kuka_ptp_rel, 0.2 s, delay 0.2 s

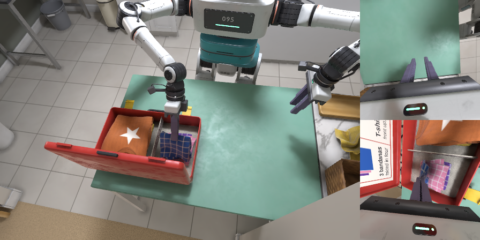R joints 113 23 -115 86 -94 59 -30, 633 -97 136, 51 6 -86, -85 -9 -51, 3. L joints 122 73 -108 109 112 -91 -47, 404 323 162, 2 -20 -98, -99 -12 0, 30. Torso joints 284. Base. Camera 979 109 932, -46 -23 -86, -29 95 -9

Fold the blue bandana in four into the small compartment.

R: PTP_REL {A1 -0.61, A2 -1.03, A3 0.72, A4 -3.41, A5 0.54, A6 -0.29, A7 -2.22}
R: GRIP(4.1)
